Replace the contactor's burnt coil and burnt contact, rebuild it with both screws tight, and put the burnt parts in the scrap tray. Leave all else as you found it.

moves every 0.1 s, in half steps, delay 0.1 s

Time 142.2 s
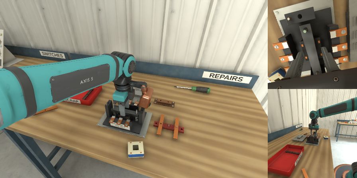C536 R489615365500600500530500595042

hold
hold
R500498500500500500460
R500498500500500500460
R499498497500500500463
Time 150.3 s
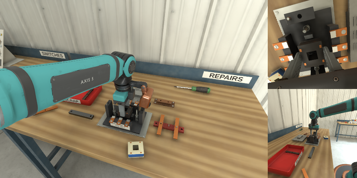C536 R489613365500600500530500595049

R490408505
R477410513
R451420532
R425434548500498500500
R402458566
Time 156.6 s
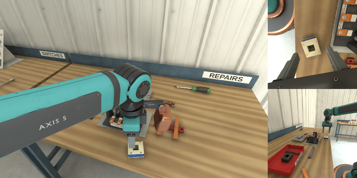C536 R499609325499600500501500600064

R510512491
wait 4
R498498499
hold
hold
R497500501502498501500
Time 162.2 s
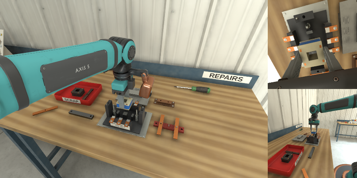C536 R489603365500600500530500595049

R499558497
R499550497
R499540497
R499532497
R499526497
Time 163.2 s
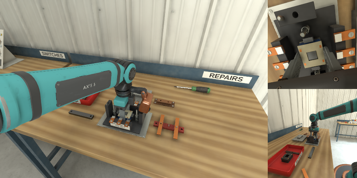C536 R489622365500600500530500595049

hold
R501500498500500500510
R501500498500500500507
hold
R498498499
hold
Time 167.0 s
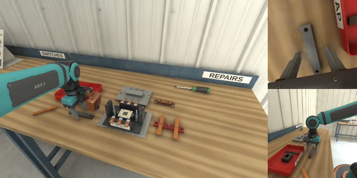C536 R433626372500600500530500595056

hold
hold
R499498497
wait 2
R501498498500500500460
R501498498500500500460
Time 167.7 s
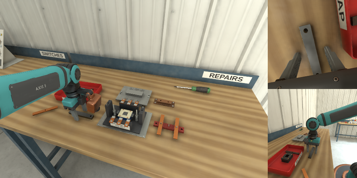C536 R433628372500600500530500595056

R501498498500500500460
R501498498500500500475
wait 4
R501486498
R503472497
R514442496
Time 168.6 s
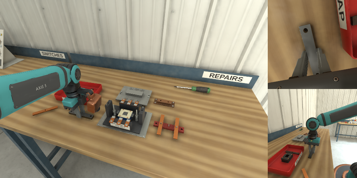C536 R433628372500600500530500595021

R529416495
R553394493
R573386489
R591388486
R603396484
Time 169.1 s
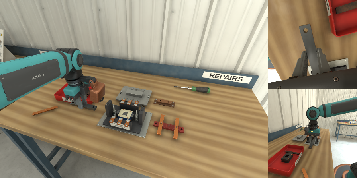C536 R441610371500600500530500595021

R615408484
R622426482
R628454482
R630486483
R621524484
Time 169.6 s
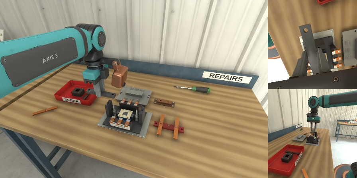C536 R467591368499600500530500595021

R604552485
R572560488
R543550491
R518528496
hold
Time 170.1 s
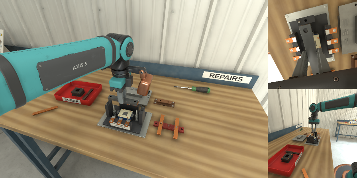C536 R487599365499600500530500595021

R501500498
hold
hold
R500502500
R500508500
R499520497
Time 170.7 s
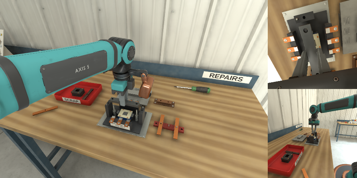C536 R488603365500600500530500595021

R499530497
R499536497
R498534499
R498530499
R499528497
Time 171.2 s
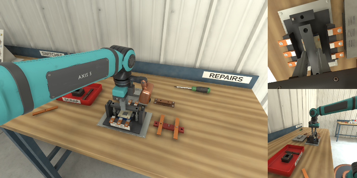C536 R488610365500600500530500595021

R499526497
R499524497
R498518499
R499512497
hold
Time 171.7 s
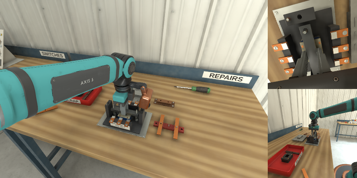C536 R488616365500600500530500595021

hold
hold
R500500500500500500520
hold
hold
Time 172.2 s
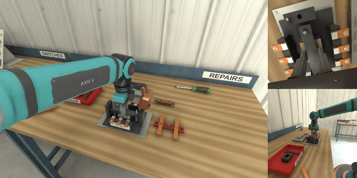C536 R488617365500600500530500595036

hold
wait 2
R499488497
R499474497
R499452497
R501436498
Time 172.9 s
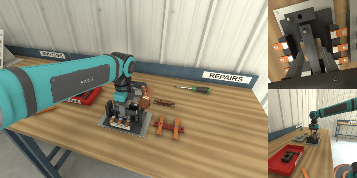C536 R488614365500600500530500595041

R510422495
R526420492
R558432484
R588454477
R614488469
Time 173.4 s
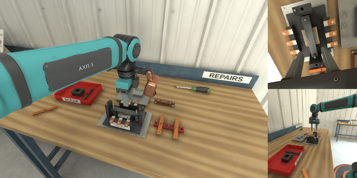C536 R495599363500600500530500595041

R624516464
R627542462
R624556464
R616566468
R603570469
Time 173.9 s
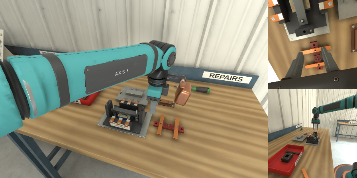C536 R523605356499600500530500595041

R577560477
R552542484
R524522491
hold
hold
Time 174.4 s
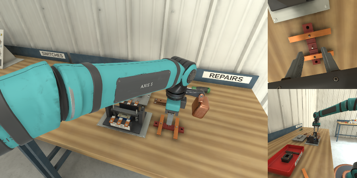C536 R537616352499600500530500595041

R498498499
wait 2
R498506499
R499516497
R501532498
R501544498
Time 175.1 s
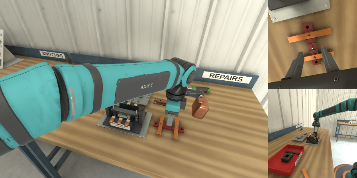C536 R537617352500600500530500595041

R500548500
R498544499
R496532499
R497518497
hold
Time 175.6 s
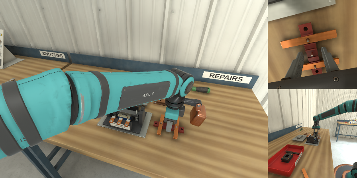C536 R538627352500600500530500595041

hold
R498498499
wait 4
R496496499
hold
hold
hold
R498496499500500500460
R498496499500500500460
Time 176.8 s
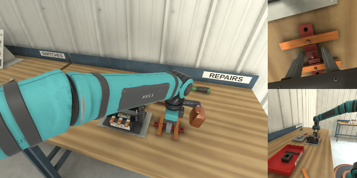C536 R537628352500600500530500595041

R498498499500500500464
hold
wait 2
R496486499
R494472500
R487442502
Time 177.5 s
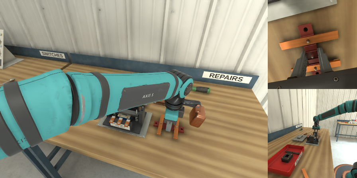C536 R537627352500600500530500595025

R480416504
R463394509
R449388512
R435388516
R427394517
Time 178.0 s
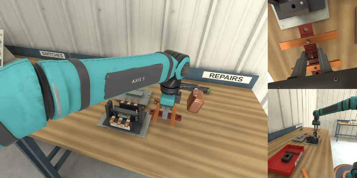C536 R530608354500600500530500595025

R418402519
R410410522
R401428526
R394448527
R392486527
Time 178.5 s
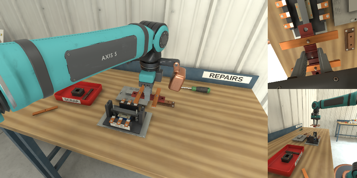C536 R511588359500600500531500595025

R396520526
R410556522
R428572518
R452570511
R471554505
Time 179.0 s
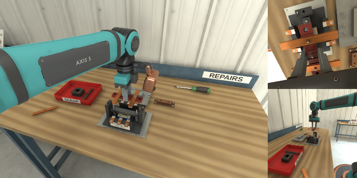C536 R491596364500600500530500595025

R487528502
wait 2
R499496497
hold
R499498497
R499502497
R501508498
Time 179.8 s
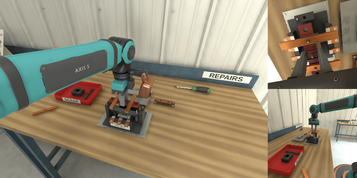C536 R488602365500600500530500595025

R501520498
R501530498
R499534497
R499532497
R498528499
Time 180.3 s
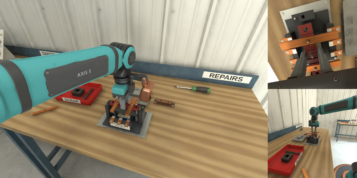C536 R489607365500600500530500595025

R498526499
R498518499
R499510497
R501504498
hold
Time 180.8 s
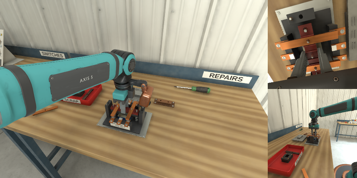C536 R488613365500600500530500595025

hold
hold
R498500499500500500517
hold
hold
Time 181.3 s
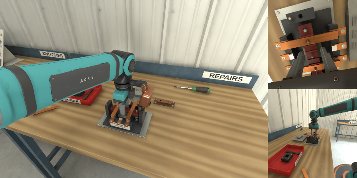C536 R489614365500600500530500595042

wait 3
R499486497
R499474497
R496450499
R490436499500498500500
R467430504500492500500
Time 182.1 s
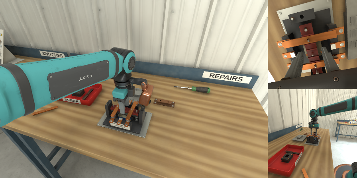C536 R488610365500600500530500595042

R438438509500486500500
R402456515500478500500
R375474519500472500500
R358492520500466500500
R353504522502466501500
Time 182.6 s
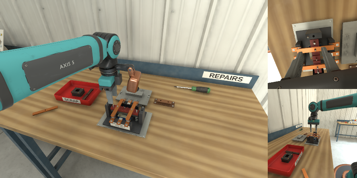C536 R473598367500600500519500598042

R351512522502466501500
R351520522501466503500
R352526520499466502500
R353530522499466502500
R355532523499466502500
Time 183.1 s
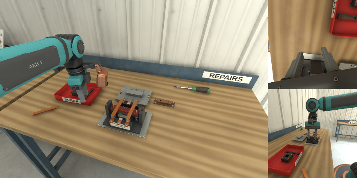C536 R440601373501600500492500600042

R355534523501466503500
R356536521501466503500
R356536519501466503500
R360538520499468502500
R371536520499470502500
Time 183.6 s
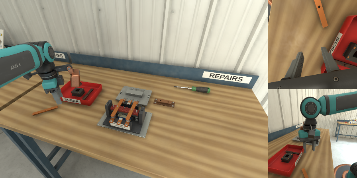C536 R408609378501600500466500594042

R398530514501476503500
R430522508501484503500
R465510503501492503500
R487504502
hold
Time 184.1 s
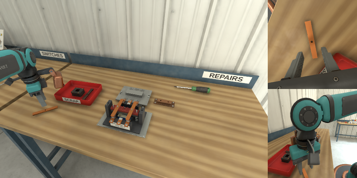C536 R387615381501600500450500587042

hold
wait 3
R503498497
hold
R503498497
hold
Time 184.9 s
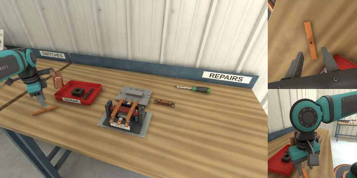C536 R387615381500600500450500587042

hold
R506504500500502500500
R510514501500504500500
R516530503500506500500
R519542506500506500500
R517548506500506500500
R512546502
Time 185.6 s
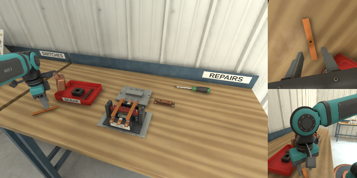C536 R389620382500600500453500588042

R506534500
R503520497
R501508498
hold
R501498498
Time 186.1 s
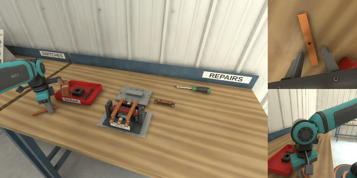C536 R390628383500600500454500589042

hold
hold
R501498498500500500460
R501498498500500500460
R501498498500500500466
hold
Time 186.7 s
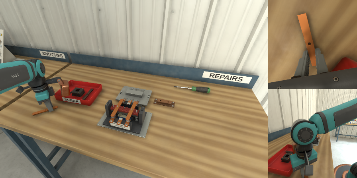C536 R390628383500600500454500589015

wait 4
R503486497
R509474497
R532458494502494501500
R559450493502486501500
R593446487500478500500
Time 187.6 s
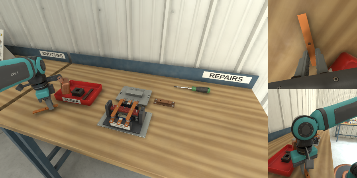C536 R393624382500600500453500588015

R620446483500474500500
R635450482500470500500
R641450482501470498500
R641452482501468498500
R641452482501468498500
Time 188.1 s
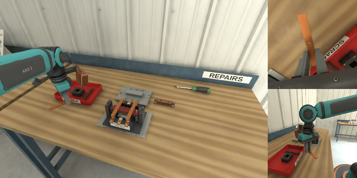C536 R421612379499600500435499576015

R644454481501468498500
R644456481501468498500
R644460481499468497500
R644464481499468497500
R646472482499468497500
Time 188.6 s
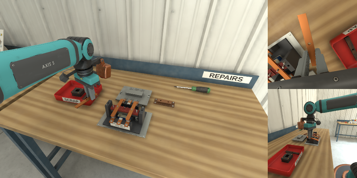C536 R453603375499600500418499557015

R647480482501468498500
R643492483501468498500
R632502483501470498500
R602508486499476497500
R571508490499484497500
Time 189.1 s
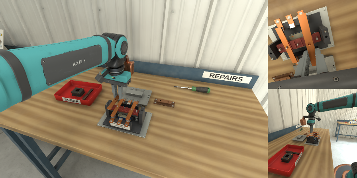C536 R484601372499600500407499536015

R535506495
R514502496500496500500
hold
hold
hold
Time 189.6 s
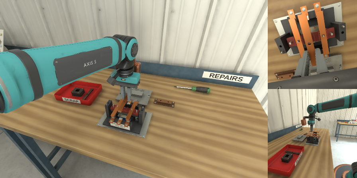C536 R491602371500600500405500530015

R500498500
hold
R498498499
R496498499
hold
R498498499
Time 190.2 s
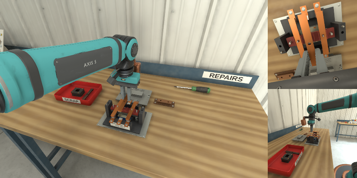C536 R491602371500600500405500530015

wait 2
R498504499
R498512499
R499526497
R499534497
R499538497
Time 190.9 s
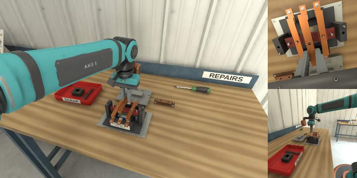C536 R491604371500600500405500530015

R498534499
R498524499
R499514497
R499506497
hold
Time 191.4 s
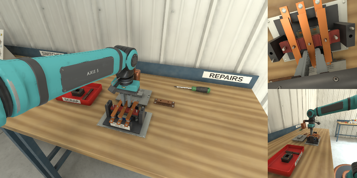C536 R490612371500600500405500530015

hold
R500500500501500498510
R498500499501500498509
hold
hold
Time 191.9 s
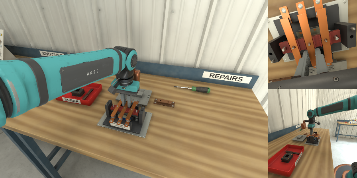C536 R491612371500600500405500530015

hold
hold
R501496498
hold
hold
hold
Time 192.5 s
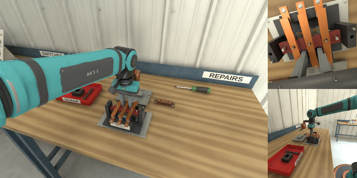C536 R491612371500600500405500530024

hold
hold
R499498497
R497498497
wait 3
R501486498
R500470500500502500500
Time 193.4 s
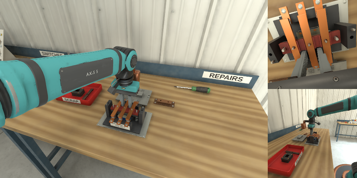C536 R490612371500600500405500530024

R501446503500508500500
R501432511500518500500
R506432532500542500500
R512448553500568500500
R517476573499594502500
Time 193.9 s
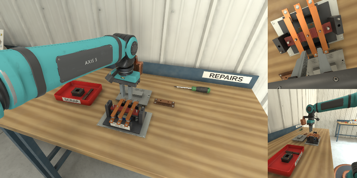C536 R491600374500600500411500546024

R522500585500608500500
R522522590500616500500
R522534590500618500500
R521542587500616500500
R519544582501610498500
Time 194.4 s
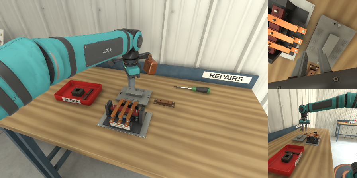C536 R496603394500600500477500597024

R514540564501588498500
R511530544503562499500
R506516521502532501500
R501506509
R500500500500502500500
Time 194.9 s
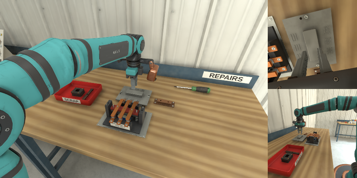C536 R499610406500600500530500595024

hold
hold
R498504499500500500536
R498514499
R498530499
R501542498
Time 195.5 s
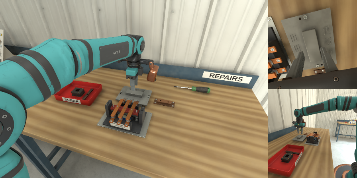C536 R499611406500600500531500595049

R501548498
R501544498
R499534497
R499520497
hold
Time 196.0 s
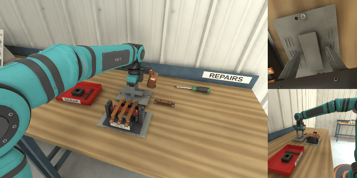C536 R500621406500600500531500595060

hold
R498498499
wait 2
R499498497500500500460
R499498497500500500460
R499498497500500500460
